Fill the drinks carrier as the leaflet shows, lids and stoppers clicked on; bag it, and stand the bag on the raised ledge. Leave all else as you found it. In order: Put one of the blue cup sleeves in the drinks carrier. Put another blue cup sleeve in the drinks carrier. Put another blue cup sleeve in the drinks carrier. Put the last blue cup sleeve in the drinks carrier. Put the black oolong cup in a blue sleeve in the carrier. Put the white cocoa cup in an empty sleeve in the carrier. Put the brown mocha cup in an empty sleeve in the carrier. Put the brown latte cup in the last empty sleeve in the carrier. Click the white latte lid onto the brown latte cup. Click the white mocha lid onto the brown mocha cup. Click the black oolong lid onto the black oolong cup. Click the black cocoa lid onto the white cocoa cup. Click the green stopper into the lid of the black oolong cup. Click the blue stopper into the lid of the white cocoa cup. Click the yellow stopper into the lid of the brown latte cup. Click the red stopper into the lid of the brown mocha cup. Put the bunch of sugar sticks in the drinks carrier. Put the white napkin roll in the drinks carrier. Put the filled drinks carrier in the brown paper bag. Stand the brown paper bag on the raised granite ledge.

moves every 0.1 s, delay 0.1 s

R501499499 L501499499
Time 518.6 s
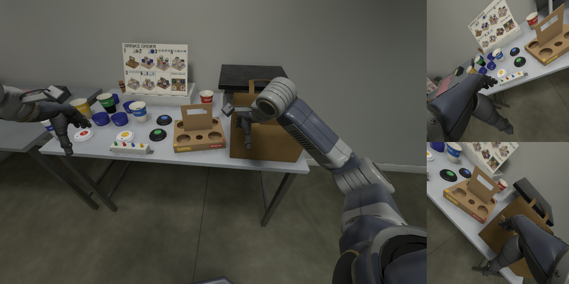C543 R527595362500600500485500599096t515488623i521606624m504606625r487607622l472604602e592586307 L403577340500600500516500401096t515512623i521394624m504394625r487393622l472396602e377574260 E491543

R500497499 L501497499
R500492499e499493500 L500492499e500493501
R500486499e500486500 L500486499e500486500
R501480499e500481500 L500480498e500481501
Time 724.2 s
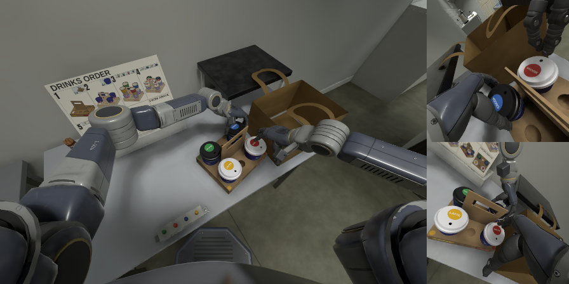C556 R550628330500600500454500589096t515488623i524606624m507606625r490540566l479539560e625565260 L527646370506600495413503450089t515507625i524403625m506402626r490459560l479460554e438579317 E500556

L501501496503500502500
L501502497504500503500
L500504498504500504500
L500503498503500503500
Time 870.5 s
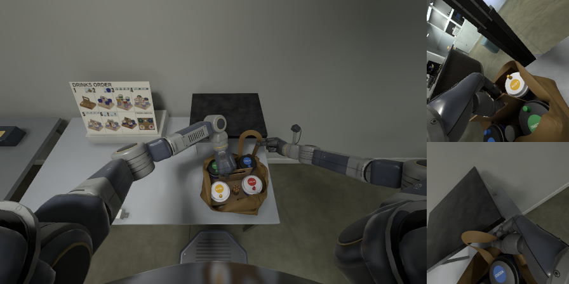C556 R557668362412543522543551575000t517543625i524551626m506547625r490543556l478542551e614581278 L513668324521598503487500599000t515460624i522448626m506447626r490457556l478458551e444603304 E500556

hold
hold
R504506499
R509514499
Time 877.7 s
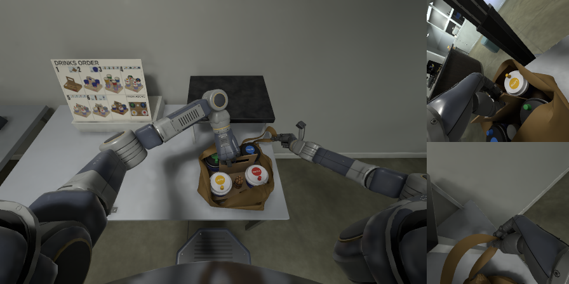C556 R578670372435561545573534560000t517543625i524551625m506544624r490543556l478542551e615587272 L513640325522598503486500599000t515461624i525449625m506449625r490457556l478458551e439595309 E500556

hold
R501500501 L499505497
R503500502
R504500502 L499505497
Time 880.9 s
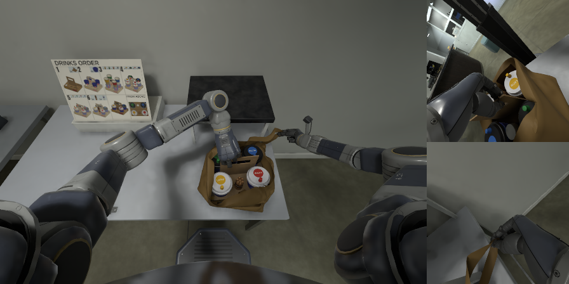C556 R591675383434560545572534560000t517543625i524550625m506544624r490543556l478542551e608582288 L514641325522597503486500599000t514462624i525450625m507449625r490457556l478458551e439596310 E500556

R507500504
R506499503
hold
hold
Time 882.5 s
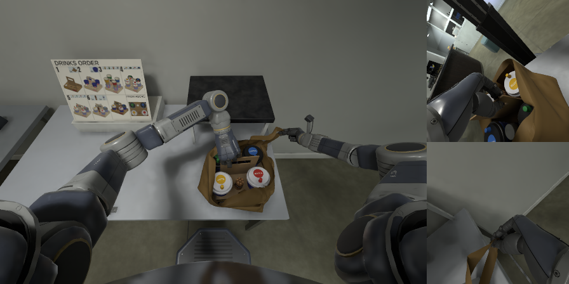C556 R593675384434560545572534560000t517543625i524551625m506544624r490543556l478542551e607581290 L514641325523597503486500599000t513461624i525450625m507449625r490457556l478458551e439596309 E500556

hold
R498493494
R495487489
R493484487
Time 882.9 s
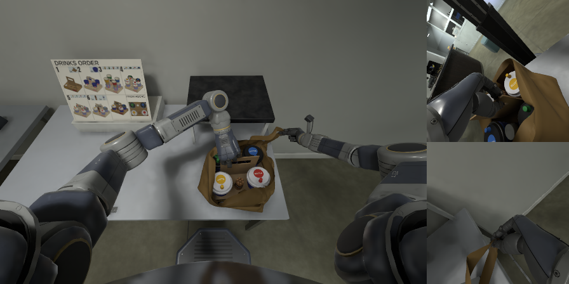C556 R592674383434560545572534560000t517543625i524551625m506544624r490543556l478542551e608581288 L514641325522597503486500599000t513462624i525450625m507449625r490457556l478458551e439596309 E500556

R491484487
R491484487
R491485487
R491485487
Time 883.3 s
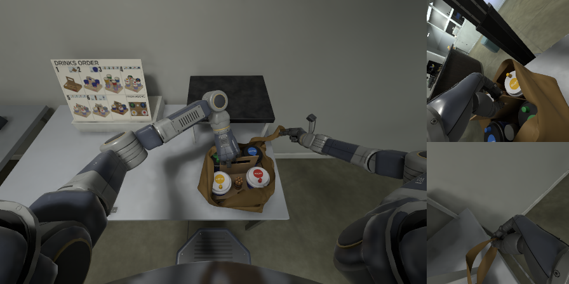C556 R590667378435561546573534559000t517543625i524551625m506544624r490543556l478542551e614577281 L513641325522597503486500599000t513462624i525450625m507449625r490457556l478458551e439596309 E500556

R490485487
R490485488 L498505497
R490485489
R489484489
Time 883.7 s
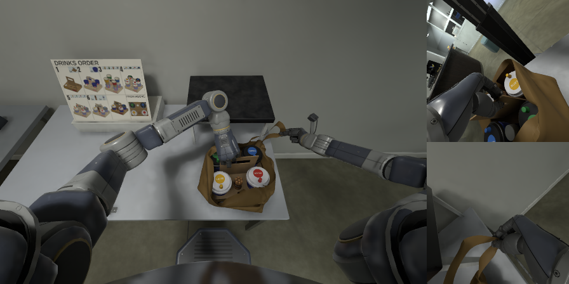C556 R586661373435561545573534559000t517543625i524551625m506544624r490543556l478542551e619575274 L513641325522597503486500599000t513462624i525450625m507449624r490457556l478458551e439596309 E500556

R488484489
R488485490
R488485491
R488485490
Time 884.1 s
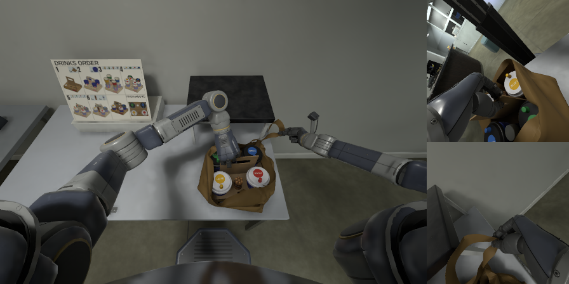C556 R582654369435561545573534559000t517543625i524551625m506544624r490543556l478542551e621572269 L513641325522597503486500599000t513462624i525450625m507449624r490457556l478458551e439596309 E500556

R490486490
R494491494
R497496498
hold
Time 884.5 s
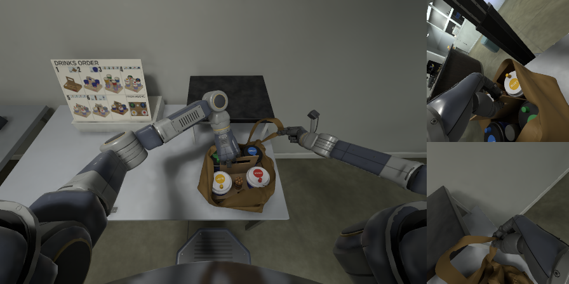C556 R578649365435561545573534560000t517543625i524551625m506544624r490543556l478542551e622570266 L513641325522597504486500599000t513462624i525450625m507449624r490457556l478458551e439596309 E500556

hold
hold
hold
hold
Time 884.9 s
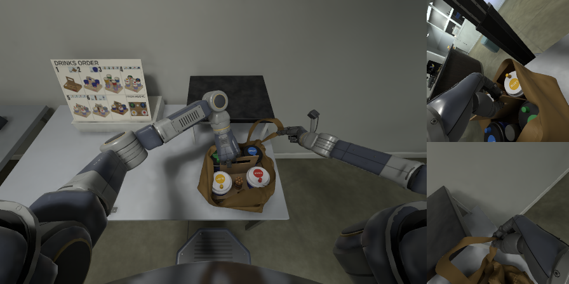C556 R578649365435561545573534560000t517543625i524551625m506544624r490543556l478542551e622570266 L513641325522597503486500599000t513462624i525450625m507449624r490457556l478458551e439596309 E500556

hold
hold
hold
R498498499
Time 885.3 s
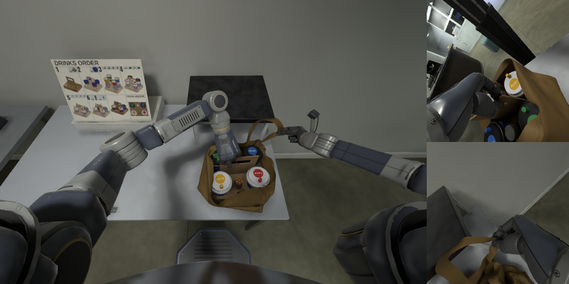C556 R578649365435561545573534560000t517543625i524551625m506544624r490543556l478542551e622570266 L513641325522597503486500599000t513462624i525450625m507449624r490457556l478458551e439596309 E500556

R498496498
R497494498
R497494498
R497494498
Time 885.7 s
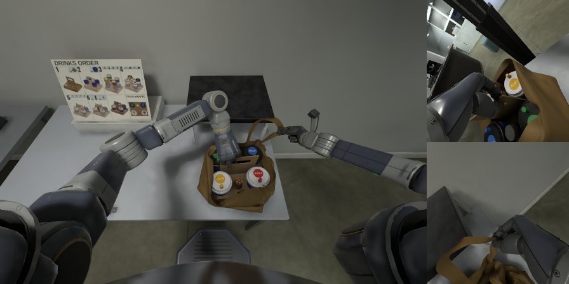C556 R577648365435561545573534560000t517543625i524551625m506544624r490543556l478542551e623569266 L513641325522597503486500599000t513462624i525450625m507449624r490457556l478458551e439596309 E500556

R497494498
R497494498
R497494498
R497494498
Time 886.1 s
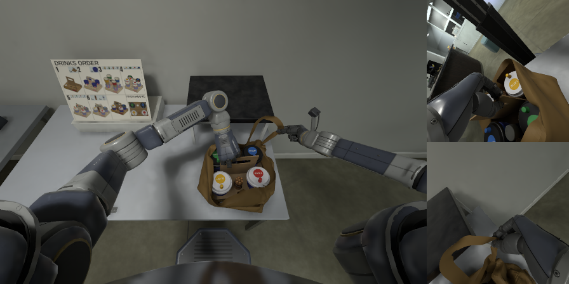C556 R576646365435560545573534560000t517543625i524551625m506544624r490543556l478542551e623568266 L513641325522597503486500599000t513462624i525450625m507449624r490457556l478458551e439596309 E500556

R497493498
R497493498e500499500
R497494499e500500500
R497494498e500499500
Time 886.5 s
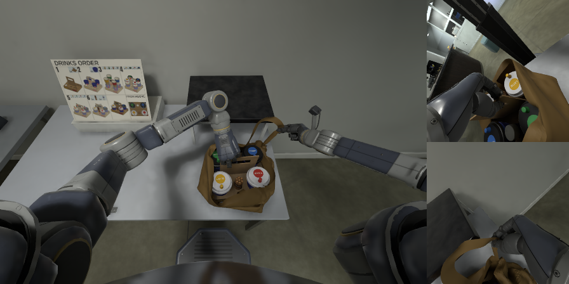C556 R576643364435561545573534560000t517543625i524551625m506544624r490543556l478542551e623567265 L513641325522597503486500599000t513462624i525450625m507449624r490457556l478458551e439596309 E500556

R497493498e500497501 Lt508461478m498517490
R497493498e500497501
R498493498e500497501
R498493498
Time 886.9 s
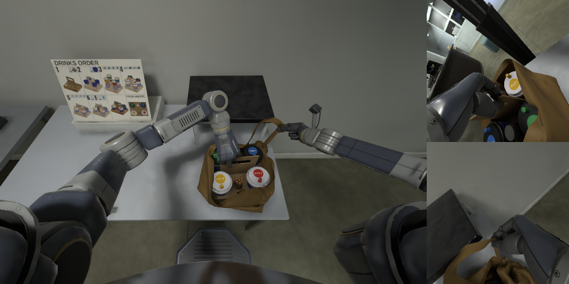C556 R575641364435561545573534560000t517543625i524551625m506544624r490543556l478542551e624567265 L513641325522597503486500599000t512462624i525450625m506449625r490457556l478458551e439596309 E500556

R498493498
R498493499
R498493498
R497493498
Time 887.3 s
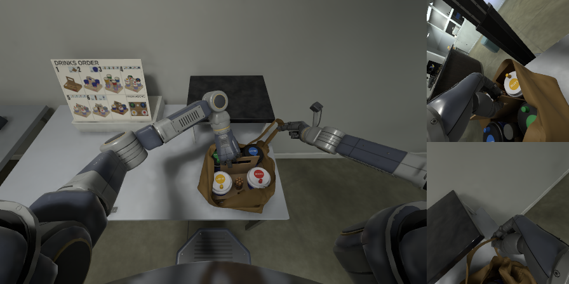C556 R574638364435561545573534560000t517543625i524551625m506544624r490543556l478542551e624565264 L513641325522597503486500599000t512461624i525450625m505449625r490457556l478458551e439596309 E500556

R497494498
R497494498
R497494498
R497494498
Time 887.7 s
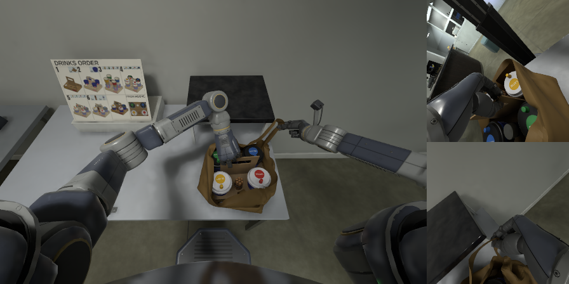C556 R573636363435561545573534560000t517543625i524551625m506544624r490543556l478542551e624563264 L513641325522597503486500599000t512461624i525450625m505449625r490457556l478458551e439596309 E500556

R497493498
R497493498
R497494498
R498494498
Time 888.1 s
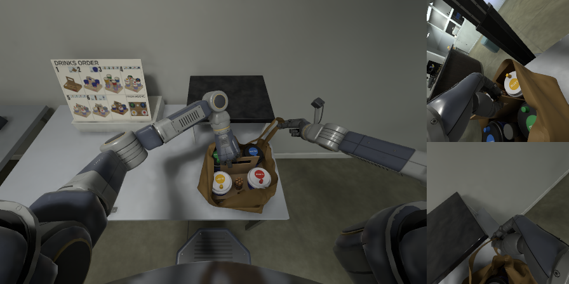C556 R572634363435560545573534560000t517543625i524551625m506544624r490543556l478542551e624562264 L513641325522597503486500599000t512461624i525450625m505448625r490457556l478458551e439596309 E500556

R497494498
R497494498 L497506499
R497494498
R497493498e500492502
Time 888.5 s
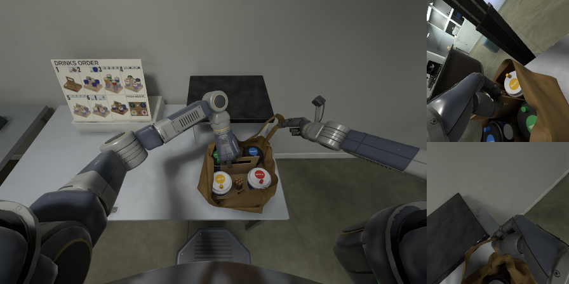C556 R572631363435560545573534560000t517543625i524551625m506544624r490543556l478542551e624560264 L513641325522597503486500599000t512461624i525450625m505448625r490457556l478458551e439596309 E500556

R497494498e500492502 L496505498t510462479i493518491m499518489
R496494499
R497494499
R497494498
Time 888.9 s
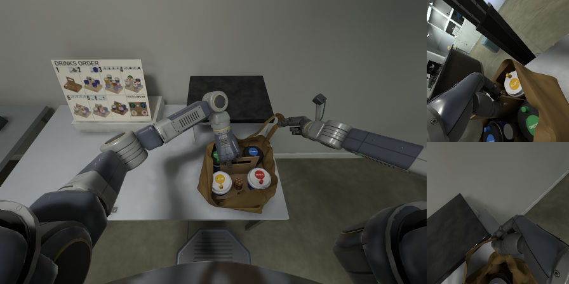C556 R571629362435561545573534560000t517543625i524551625m506544624r490543556l478542551e624558264 L513642325522597503486500599000t512462624i525450625m506449625r490457556l478458551e439596309 E500556

R497494498
R497493498
R497493498
R497494498
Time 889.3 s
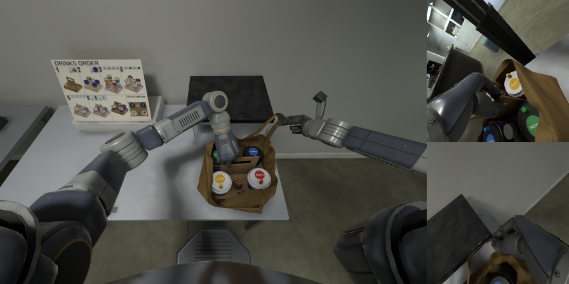C556 R570627362435561545573534560000t517543625i524551625m506544624r490543556l478542551e624556264 L513642325522597503486500599000t512462624i525450625m506449625r490457556l478458551e439596309 E500556

R497494498
R497493498
R498495498
hold
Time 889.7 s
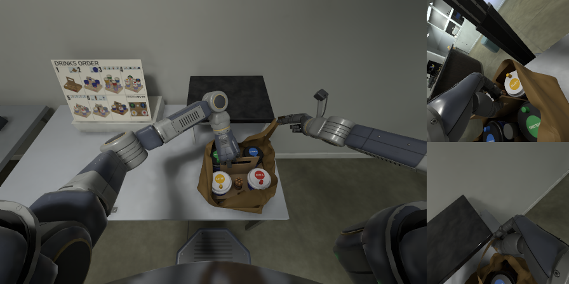C556 R569625362435560545573534560000t517543625i524551625m506544624r490543556l478542551e624555264 L513642325522597503486500599000t512462624i525450625m506449625r490457556l478458551e439596309 E500556

hold
hold
hold
hold
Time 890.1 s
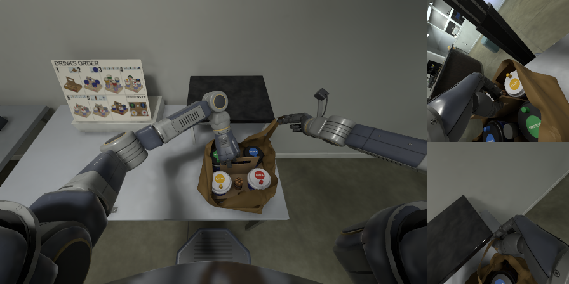C556 R569624361435560545573534560000t517543625i524551625m506544624r490543556l478542551e624554264 L513642325522597503486500599000t512462624i525450625m506449625r490457556l478458551e439596309 E500556

hold
R497497498
R496495498
R496494498
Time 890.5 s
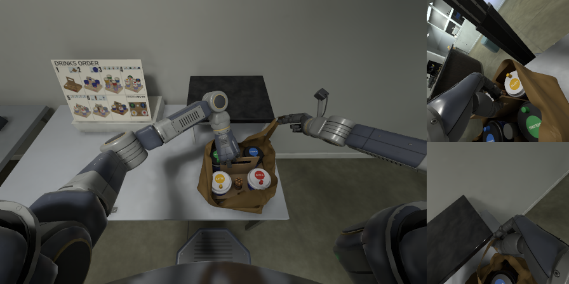C556 R569624361435560545573534560000t517543625i524551625m506544624r490543556l478542551e624554264 L513642325522597503486500599000t512462624i525450625m506449625r490457556l478458551e439596309 E500556

R496493497
R496493497
R497494498e499491503
R497494498 L497506498
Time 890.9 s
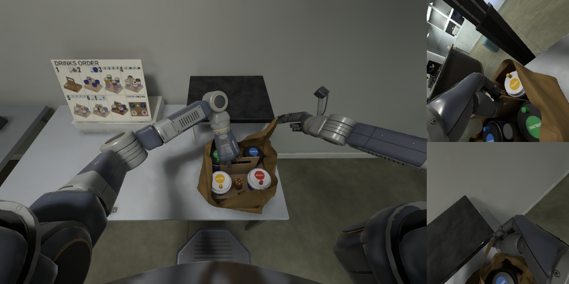C556 R568622361435560545573534560000t517543625i524551625m506544624r490543556l478542551e625553263 L513642325522597503486500599000t512462624i525450625m506449625r490457556l478458551e439596309 E500556

R496493497
R496493497
R497493498
R497493498 L497505498t510461478i493519490
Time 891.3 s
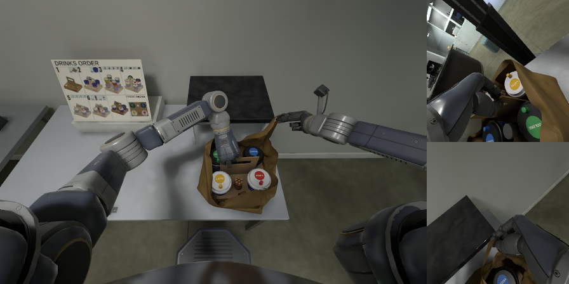C556 R567620360435561545573534560000t517543625i524551626m506544624r490543556l478542551e624551264 L513642325522597503486500599000t512462624i525450625m506449625r490457556l478458551e439596309 E500556

R496492498
R497492498
R497492498
R497493497
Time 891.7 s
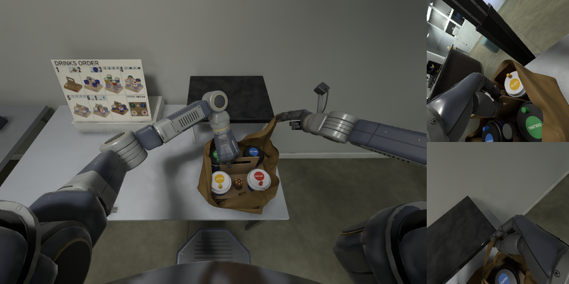C556 R566618360435561545573534560000t517543625i524551626m506544624r490543556l478542551e624550264 L513641325522597503486500599000t512462624i524450625m506448625r490457556l478458551e439596309 E500556

R496493497
R497493498
R497493498
R499500499
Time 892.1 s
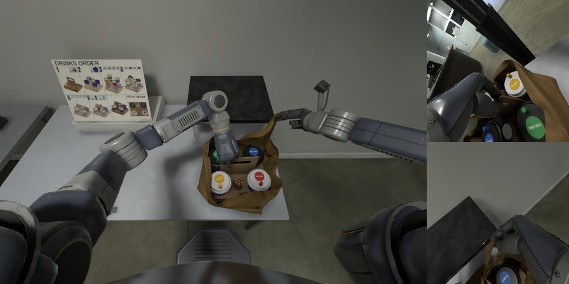C556 R565616359435561545573534560000t517543625i524551626m506544624r490543556l478542551e624548264 L513641325522597503486500599000t512462624i524450625m506448625r490457556l478458551e439596309 E500556

R501501500
R501499499
hold
hold
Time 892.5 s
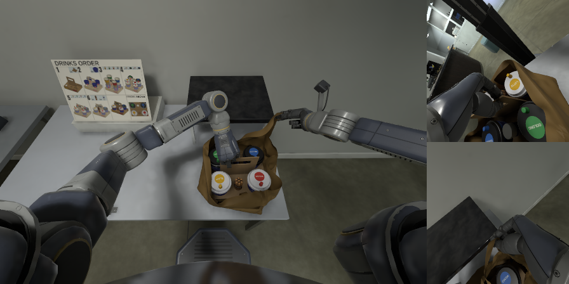C556 R565616360435561545573534560000t517543625i524551626m506544624r490543556l478542551e624549264 L513641325522597503486500599000t512462624i524450625m506448625r490457556l478458551e439596309 E500556

hold
hold
hold
hold
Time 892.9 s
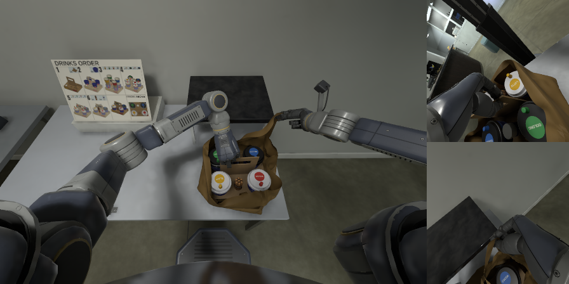C556 R565616359435561545573534560000t517543625i524551626m506544624r490543556l478542551e624549264 L513641325522597503486500599000t512462624i524450625m506448625r490457556l478458551e439596309 E500556

Re501509498 L498505498
Re504525491
R500498499e503535489
Re501540488
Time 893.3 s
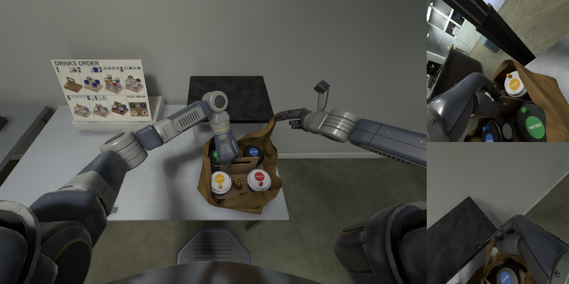C556 R565616359435561545573534560000t517543625i524551626m506544624r490543556l478542551e625554262 L513641325522597503486500599000t512462624i524450625m506449625r490457556l478458551e439596309 E500556

Re498541489
R498497499e495542490 L498505499
Re492543491
Re488543493
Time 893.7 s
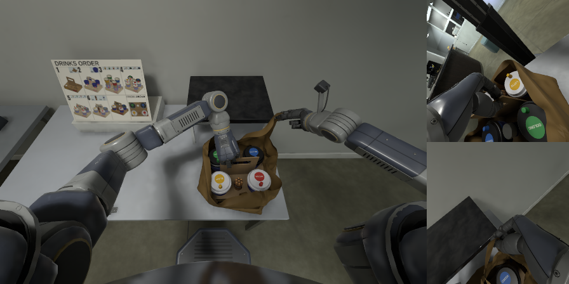C556 R565616360435561545573534560000t517543625i524551626m506544624r490543556l478542551e624573257 L513641325522597503486500599000t512462624i524450625m506448625r490457556l478458551e439596309 E500556

Re485542493
Re482541495
Re479540497
R499497499501500500500e476538498
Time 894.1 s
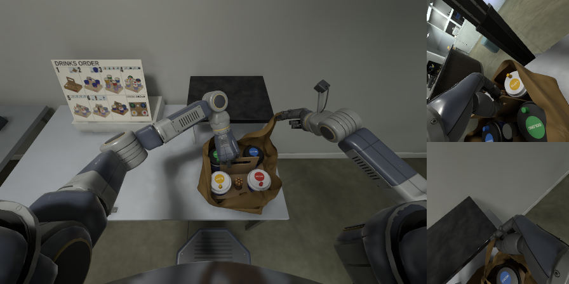C556 R565616360435561545573534560000t517543625i524551626m506544624r490543556l478542551e618592253 L513641325522597503486500599000t512462624i524450625m506448625r490457556l478458551e439596309 E500556

Re473536500 L498506498
Re471533502
R499497499500500500500e470530504
Re469527505
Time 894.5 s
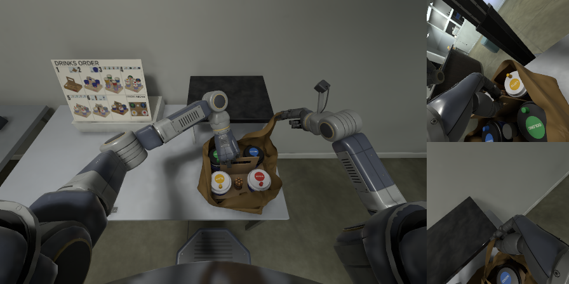C556 R565616360435561545573534560000t517543625i524551626m506544624r490543556l478542551e606608253 L513641325522597503486500599000t512462624i524450625m506448625r490457556l478458551e439596309 E500556

Re469524506
Re470521507
Re471517507
R499497499e472514508
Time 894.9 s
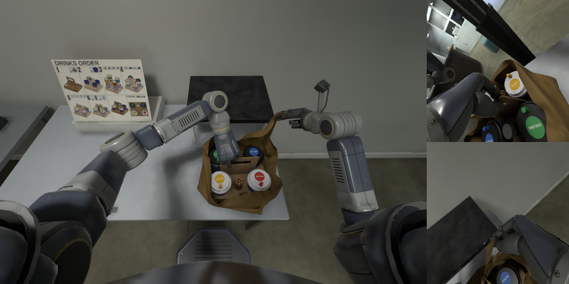C556 R565616359435561545573534560000t517543625i524551626m506544624r490543556l478542551e592619255 L513641325522597503486500599000t512462624i524450625m506449625r490457556l478458551e439596309 E500556

Re473512508
Re476510508
Rm498485489e478507507
R500501499t502532483i495486493m499491493r500499501l500500501
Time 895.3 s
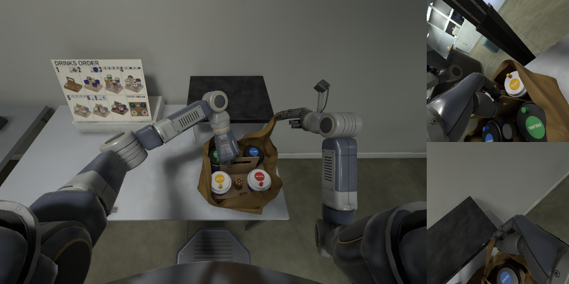C556 R565616359435561545573534560000t517543625i524551626m506544624r490543556l478542551e579625258 L513641325522597503486500599000t512462624i524450625m506449625r490457556l478458551e439596309 E500556

R500504499t500509494i499501498m500507499r500498503l500500503
R500503499t499487499i502514501m501518502r500497506l500499505
Rt499481500i504514500m501523503r500498508l501498506
Rt497479501i502511499m501521502l501498505 L498505499
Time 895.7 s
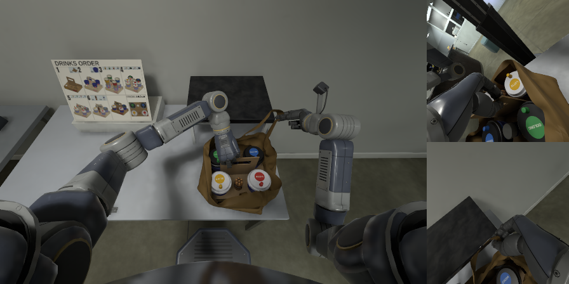C556 R565618360435560546573533560000t517543623i523559626m506551623r490541559l478541554e575627257 L513642325522597503486500599000t512462624i524450625m506449625r490457556l478458551e439596309 E500556

R499500498t499490500i500504499m500508500r500501503
R506494494t500498500m500501500r500500502 L497505499
R514485488i500499500m500498500r500500501
R519483482501496498500i500499500
